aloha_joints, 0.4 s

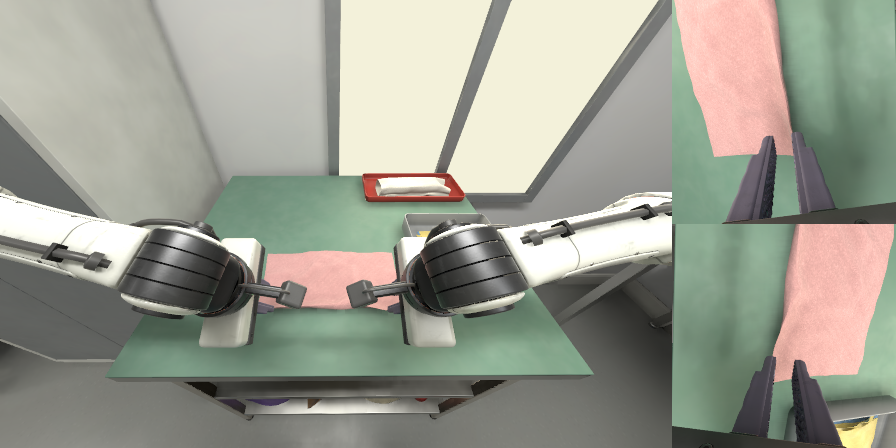R joints 90 36 -90 139 67 -95 12, 363 -110 65, 39 0 -92, 92 0 39, 18. L joints 100 40 -101 141 69 -86 13, 365 130 63, 39 0 -92, -92 0 -39, 18. Torso joints 302. Base. Head 0 43. Camera 153 0 456, 73 0 -68, 0 -100 0
[1.753, 0.696, -1.767, 2.463, 1.201, -1.497, 0.227, 0.14, 1.565, 0.623, -1.577, 2.428, 1.173, -1.661, 0.217, 0.14, 0.302, 0.000, 0.000, 0.000, 0.000, 0.749]

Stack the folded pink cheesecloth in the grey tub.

[1.782, 0.703, -1.722, 2.422, 1.315, -1.496, 0.166, 0.14, 1.591, 0.630, -1.527, 2.388, 1.279, -1.662, 0.168, 0.14, 0.302, 0.000, 0.000, 0.000, 0.000, 0.749]
